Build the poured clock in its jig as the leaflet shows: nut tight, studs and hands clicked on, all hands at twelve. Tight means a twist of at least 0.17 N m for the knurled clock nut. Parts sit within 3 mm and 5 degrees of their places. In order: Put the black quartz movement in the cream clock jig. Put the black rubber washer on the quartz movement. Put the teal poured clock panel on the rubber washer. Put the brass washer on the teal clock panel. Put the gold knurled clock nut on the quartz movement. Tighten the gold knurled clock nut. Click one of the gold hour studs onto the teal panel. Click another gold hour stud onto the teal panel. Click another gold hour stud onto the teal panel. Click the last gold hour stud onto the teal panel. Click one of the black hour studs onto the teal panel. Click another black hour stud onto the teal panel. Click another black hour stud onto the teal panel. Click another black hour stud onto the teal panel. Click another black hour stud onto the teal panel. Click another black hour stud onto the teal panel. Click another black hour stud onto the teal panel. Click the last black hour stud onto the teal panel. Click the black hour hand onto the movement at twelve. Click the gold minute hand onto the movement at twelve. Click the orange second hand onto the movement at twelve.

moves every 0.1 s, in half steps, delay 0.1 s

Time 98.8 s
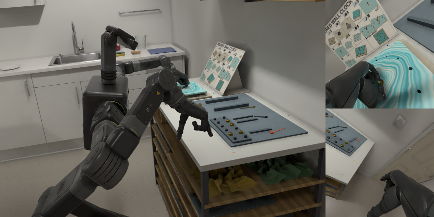C520 R520610483500600501600500509065t515491624i515599626m507544574r490540566l479539560e456599424 L520648732500600500407500464006t517469607i518439608m506456567r490459560l478459554e424601698

Lt500499499i500503499r500500501l500500501
Lt500499500i500501500r500500501
Lt500501500i500499500r500500499l500500499
Lt500502500i500498500r500500499l500500499
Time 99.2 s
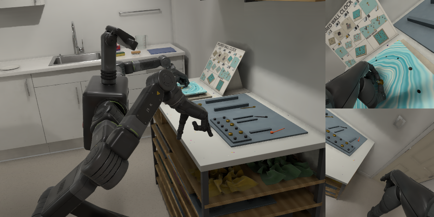C520 R520610483500600501600500509065t515491624i515599626m507544574r490540566l479539560e456599424 L520648732500600500407500464006t517469607i518439608m506456567r490459560l478460554e424601698

Lt500503501i500497500
Lt500503500i500496500
Lt499507501i499493500m500500501r500500501l500500501
Lt499508500i498492500m500500504r500500502l501501503
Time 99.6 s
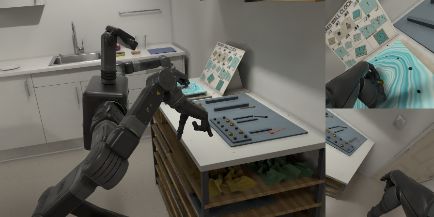C520 R520610483500600501600500509065t515491624i515599626m507544574r490540566l479539560e456599424 L520648732500600500407500464008t517470606i518437607m506456567r490459559l478460554e424601698

Lt499508500i498492500m500500505
Li499494501m500500505r500500502l501501503
L500496500r500500502l500501503
L500482500t500499500i500501500m500500502r500501504l500500503
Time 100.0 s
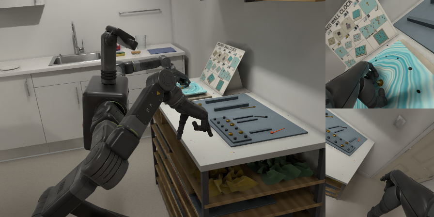C520 R520610483500600501600500509065t515491624i515599626m507544574r490540566l479539560e456599424 L520648732500600500407500464021t516479606i517429607m506457572r490459562l479461556e424601698

L502466496t501491498i501509498m500500499r500501502l500500501
L509450477500492500500t502484495i503516493m500500497r500500498l501499498
L517444456500484500500t500500501i500500501m500500501r500500502l500500501
L525456429500476500500t500504502r500500502
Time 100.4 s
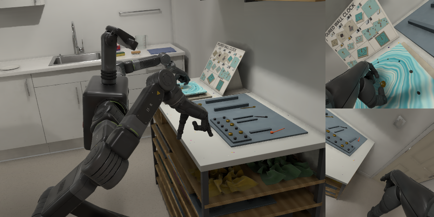C520 R520610484500600500600500509065t515491624i515599626m507544574r490540566l479539560e456599424 L521642731500600500407500462010t517472604i518436605m506457572r490460564l479461558e424601698

L532476413500470500500m500500502r500500502l500500502
L537490402500466500500m500500501r500500501
L536496401500464500500
L536500401498464501500
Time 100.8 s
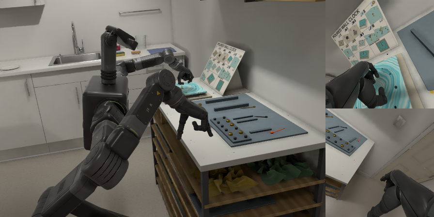C520 R520610483500600501600500509065t515491624i515599626m507544574r490540566l479539560e456599424 L527636714501600500417501444017t517475606i517430608m506457574r490460566l479461560e428601698

L535498403498464501500
L536498401500464500500
L536502401500464500500e592502491
L535510403500464500500e601500482
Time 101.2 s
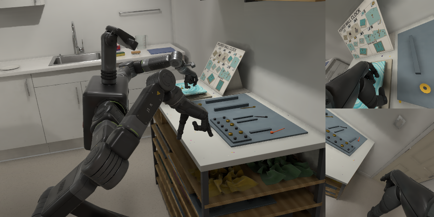C520 R520610483500600500600500509065t515491624i515599626m507544574r490540566l479539560e456599424 L534636693501600500435501424017t517476606i517430608m506457575r490460566l479461560e443602698

L534520409498466501500
L526542426498474501500
L519558445500480500500
L508558468500488500500
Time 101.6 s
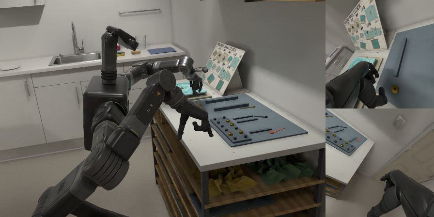C520 R520610483500600501600500509065t515491624i515599626m507544574r490540566l479539560e456599424 L541640674501600500454501411017t517476606i517430608m506457575r490460566l479461560e462604694

L502544489
L499522498
hold
L500498500
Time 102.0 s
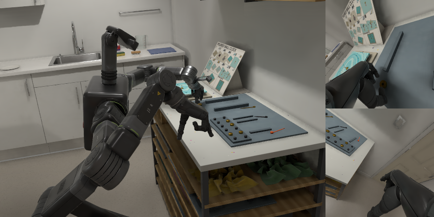C520 R520610483500600501600500509065t515491624i515599626m507544574r490540566l479539560e456599424 L542650670501600500459501409017t517476606i517430608m506457575r490460566l479461560e466607692

hold
L500502500
L498514501
L495526503
L495526503
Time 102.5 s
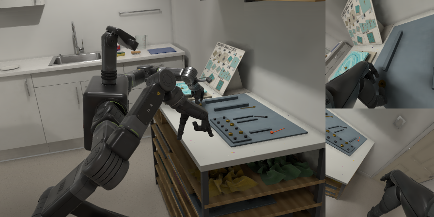C520 R520610483500600501600500509065t515491624i515599626m507544574r490540566l479539560e456599424 L542652670501600500459501409017t517476606i517430608m506457575r490460566l479461560e466607692

L498518501
L500508500
L500502500
hold
hold
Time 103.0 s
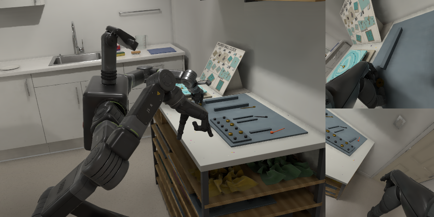C520 R520610483500600501600500509065t515491624i515599626m507544574r490540566l479539560e456599424 L541655670501600500459501409017t517476606i517431607m506457575r490460566l479461560e466609692

Lt500495500i500505500
hold
hold
Li500505500
hold
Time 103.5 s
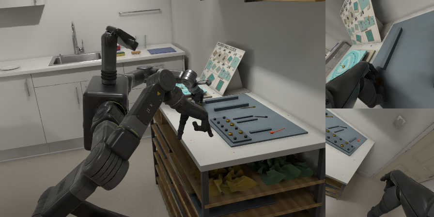C520 R520610483500600501600500509065t515491624i515599626m507544574r490540566l479539560e456599424 L542655670501600500459501409011t517472606i517435607m506457575r490460566l479461560e466609692

Lt500502500i500500501
L498500501t501498498i501503498m500500498r500500499l500500499
L498498501t501493497i501507497m500500497r500500497l500500497
L500492500t501489496i502510495m500500497l501500497
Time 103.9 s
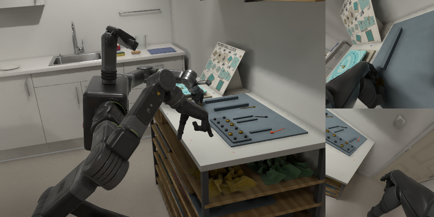C520 R520610483500600501600500509065t515491624i515599626m507544574r490540566l479539560e456599424 L541655670501600500459501409010t517472606i518436607m507457574r490460566l479461559e466609692

L500484500m500500497r500500497
L499482498t501488496i502511496m500500497r500500497l501499498
L499482498t501488495m500500497l500500498
L500480500m500500497r500500497l500500498
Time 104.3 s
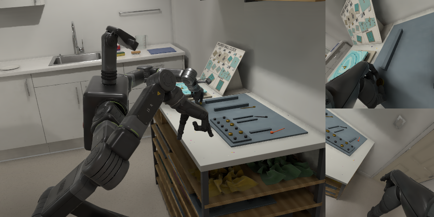C520 R520610483500600501600500509065t515491624i515599626m507544574r490540566l479539560e456599424 L541653670501600500459501409009t517471607i518437607m507457570r491460562l479460556e466608692

L498474501m500500497r500500497l500500498
L498478501
Li502512494m500500497r499499497l500499498
L500496500
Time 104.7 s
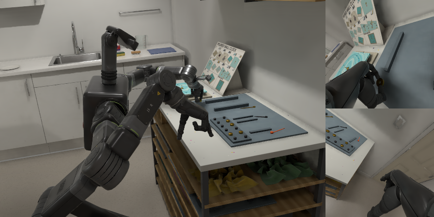C520 R520610483500600501600500509065t515491624i515599626m507544574r490540566l479539560e456599424 L541649670501600500459500409009t517470607i518437608m507457566r491460559l479460554e466607692

hold
Lm500499498r500499499l500499498
L498490504500498500500
L495476510e496486500
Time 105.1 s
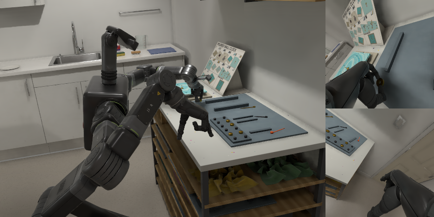C520 R520610483500600501600500509065t515491624i515599626m507544574r490540566l479539560e456599424 L541649670501600500459500409009t517471607i518437608m507456564r490459557l478459551e466607692

L490458528500494500500m500499499r500498499e487480506
L483444547500488500500e479478509
L476448566498480501500
L470460582500474500500
